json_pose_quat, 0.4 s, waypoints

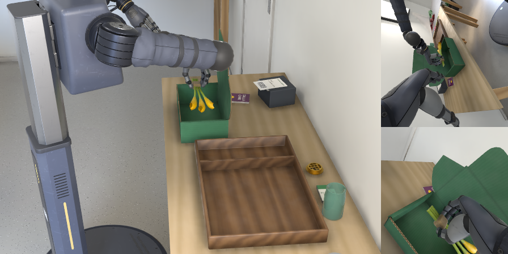R 464 69 930, 8 -10 -99, 99 -9 9, 27, tips 15 24 124, 21 68 125, 4 64 126, -12 61 122, -28 62 109. L 413 376 1023, 61 -9 -79, 14 99 0, 96, tips 15 12 123, 21 -106 124, 4 -106 125, -13 -107 122, -28 -104 102. Base. Camera -348 -1475 1786, 39 77 -51, 89 -46 -2
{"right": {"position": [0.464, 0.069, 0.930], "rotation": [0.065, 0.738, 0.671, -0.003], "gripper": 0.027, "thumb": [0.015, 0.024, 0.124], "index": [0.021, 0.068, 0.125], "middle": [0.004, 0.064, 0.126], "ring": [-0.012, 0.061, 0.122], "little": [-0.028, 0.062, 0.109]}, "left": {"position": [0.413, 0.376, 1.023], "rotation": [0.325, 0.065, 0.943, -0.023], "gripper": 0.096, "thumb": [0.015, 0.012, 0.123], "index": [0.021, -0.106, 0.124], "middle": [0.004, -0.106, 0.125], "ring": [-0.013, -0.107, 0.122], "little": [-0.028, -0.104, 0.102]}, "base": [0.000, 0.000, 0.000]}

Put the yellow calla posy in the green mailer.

{"right": {"position": [0.475, 0.085, 0.929], "rotation": [0.081, 0.743, 0.664, 0.014], "gripper": 0.012, "thumb": [0.017, 0.043, 0.119], "index": [0.020, 0.059, 0.123], "middle": [0.005, 0.054, 0.122], "little": [-0.028, 0.063, 0.109]}, "left": {"position": [0.413, 0.375, 1.023]}, "base": [0.000, 0.000, -0.001]}
